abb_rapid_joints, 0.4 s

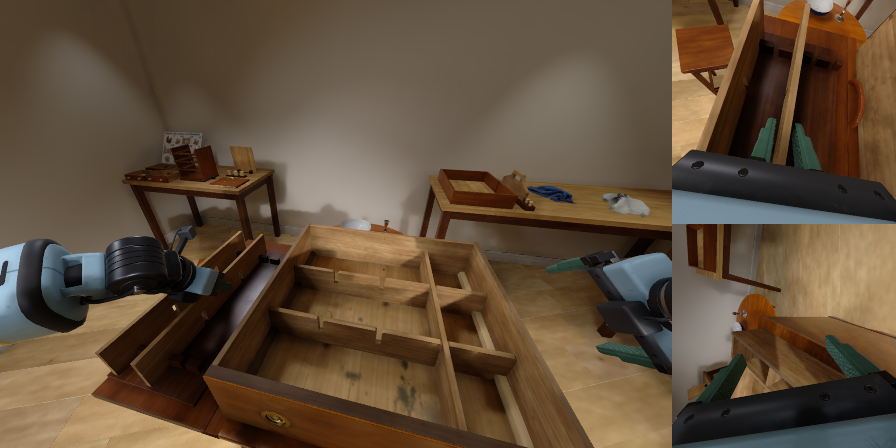R joints 91 63 -46 131 -121 92 120, 509 -299 1070, 67 -1 -74, -67 -45 -60, 110. L joints 107 79 -86 123 -122 61 51, 520 375 956, 61 -2 -79, -3 -100 0, 24. Torso joints 417. Base. Head 13 30. Camera 197 20 1350, 85 19 -50, 22 -98 0
T_ROB_R: MoveAbsJ [91.5,63.2,-46.4,130.9,-121.1,92.4,119.8], vmax, fine, tool0;
T_ROB_R: g_MoveTo 110.0;
T_ROB_L: MoveAbsJ [107.1,78.8,-86.2,123.4,-122.0,61.1,50.9], vmax, fine, tool0;
T_ROB_L: g_MoveTo 23.8;
Set_torso [417.5];
Set_base [0.0,0.0,0.0];
Set_head [12.5,29.8];

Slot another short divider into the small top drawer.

T_ROB_L: MoveAbsJ [107.0,78.8,-86.2,123.2,-122.2,60.9,50.9], vmax, fine, tool0;
T_ROB_L: g_MoveTo 0.0;
Set_base [-0.1,0.0,0.0];
